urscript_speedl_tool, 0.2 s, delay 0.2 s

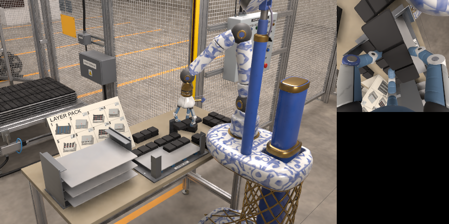R 101 797 1582, 0 100 1, -32 1 -95, 57, tips 0 -34 145, 39 22 147, -29 13 145. Base. Camera 1773, 1 43 90, 100 -1 0

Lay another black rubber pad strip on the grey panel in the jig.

speedl(in_tool([0.012, 0.047, 0.187, 0.00, 0.00, 0.00]), a=5)
rq_move(178)
set_thumb([0.000, 0.000, 0.000])
set_index([0.003, -0.007, -0.004])
set_middle([0.003, 0.004, -0.005])
set_base([0.000, 0.000, 0.00])
